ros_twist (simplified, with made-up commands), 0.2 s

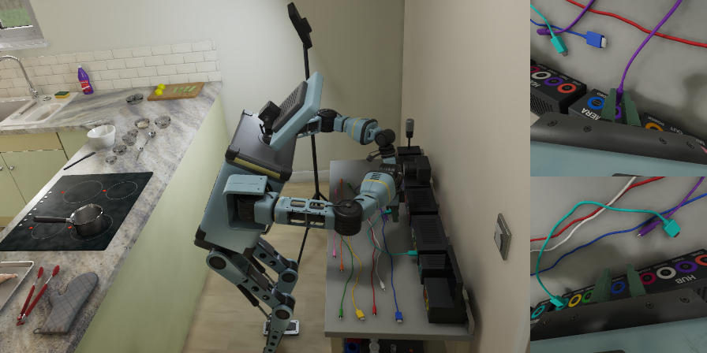R 581 -35 72, 13 -2 -99, 15 99 0, 27. L 598 246 47, 15 -35 -92, 0 93 -36, 11. Base. Camera 412 -1521 1239, -19 83 -53, 98 14 -13

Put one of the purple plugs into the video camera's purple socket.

right_twist: {linear: {x: -0.012, y: 0.058, z: 0.006}, angular: {x: 0.01, y: -0.02, z: 0.04}}
right_gripper: {position: 0.027}
left_twist: {linear: {x: 0.027, y: -0.006, z: -0.002}, angular: {x: 0.00, y: 0.00, z: 0.00}}
left_gripper: {position: 0.000}
cmd_vel: {linear: {x: 0.000, y: 0.000}, angular: {z: 0.00}}
